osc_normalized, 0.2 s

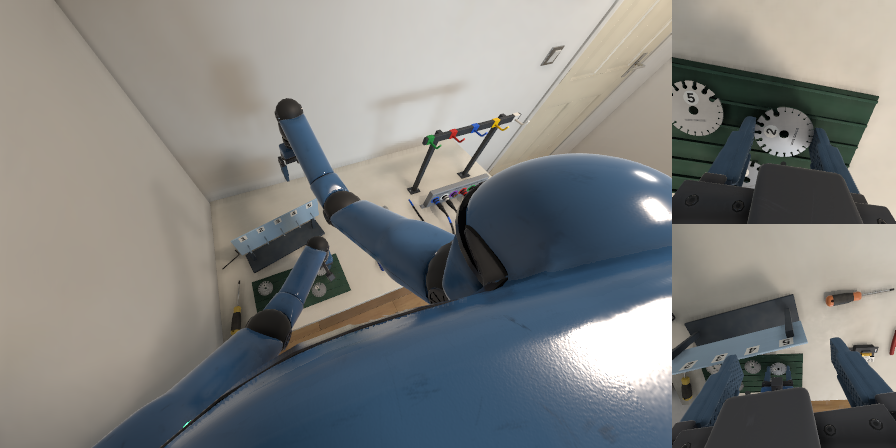R 682 -216 344, 0 0 -100, 0 -100 0, 94. L 434 -152 27, 5 -1 -100, -15 -99 0, 59. Camera 92 -35 928, 47 -27 -84, -49 -87 0

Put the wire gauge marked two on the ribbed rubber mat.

[0.000, 0.000, 0.000, 0.000, 0.000, 0.000, -1.00, 0.000, 0.000, 0.000, 0.000, 0.000, 0.000, -0.04]
